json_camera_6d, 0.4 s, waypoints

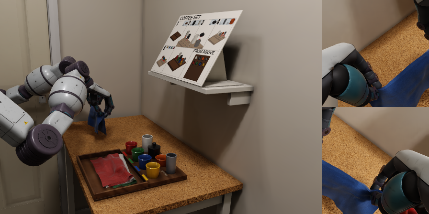R -308 34 1375, -5 97 25, 85 -10 52, 0, tips 24 63 147, 30 82 154, 6 78 154. L -390 -14 1530, -3 96 26, -92 7 -37, 0, tips 17 -58 151, 29 -73 155, 6 -83 153. Base. Camera 570, 4 -97 -26
{"right": {"position": [-0.308, 0.034, 1.375], "rotation": [-0.532, -0.239, 0.812, 0.846, -0.099, 0.525], "gripper": 0.000, "thumb": [0.024, 0.063, 0.147], "index": [0.030, 0.082, 0.154], "middle": [0.006, 0.078, 0.154]}, "left": {"position": [-0.390, -0.014, 1.530], "rotation": [0.379, 0.253, -0.890, -0.925, 0.073, -0.373], "gripper": 0.000, "thumb": [0.017, -0.058, 0.151], "index": [0.029, -0.073, 0.155], "middle": [0.006, -0.083, 0.153]}, "base": [0.000, 0.000, 0.000]}

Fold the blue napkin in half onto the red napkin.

{"right": {"position": [-0.306, 0.035, 1.366], "rotation": [-0.532, -0.238, 0.813, 0.846, -0.099, 0.525], "gripper": 0.000, "thumb": [0.024, 0.074, 0.142], "index": [0.030, 0.066, 0.149], "middle": [0.006, 0.072, 0.151]}, "left": {"position": [-0.389, -0.013, 1.521], "rotation": [0.379, 0.253, -0.890, -0.925, 0.072, -0.373], "gripper": 0.000, "thumb": [0.025, -0.083, 0.140], "index": [0.029, -0.052, 0.147], "middle": [0.006, -0.079, 0.152]}, "base": [0.001, 0.000, 0.001]}
